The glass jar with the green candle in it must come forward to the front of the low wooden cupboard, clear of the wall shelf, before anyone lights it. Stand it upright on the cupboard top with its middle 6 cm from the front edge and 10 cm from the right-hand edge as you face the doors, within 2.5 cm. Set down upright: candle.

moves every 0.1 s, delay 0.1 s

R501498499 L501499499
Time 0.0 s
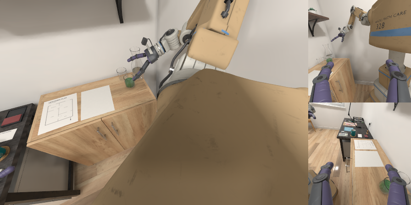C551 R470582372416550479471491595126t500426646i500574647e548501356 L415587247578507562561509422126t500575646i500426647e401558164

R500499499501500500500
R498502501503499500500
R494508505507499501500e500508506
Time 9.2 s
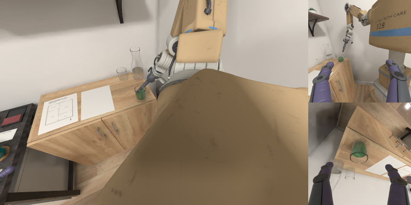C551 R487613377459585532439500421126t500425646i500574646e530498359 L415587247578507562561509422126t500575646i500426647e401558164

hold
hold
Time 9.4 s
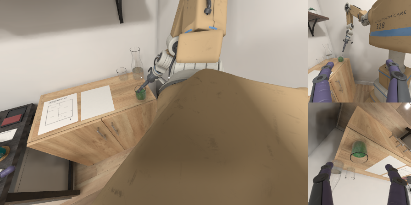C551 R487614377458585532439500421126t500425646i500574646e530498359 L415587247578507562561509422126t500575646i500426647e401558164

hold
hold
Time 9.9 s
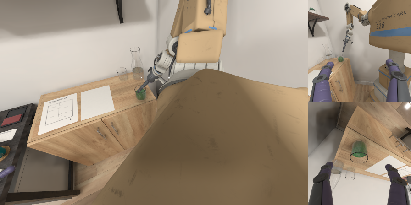C551 R487614377458585532439500421126t500425646i500574646e530498359 L415587247578507562561509422126t500575646i500426647e401558164

done
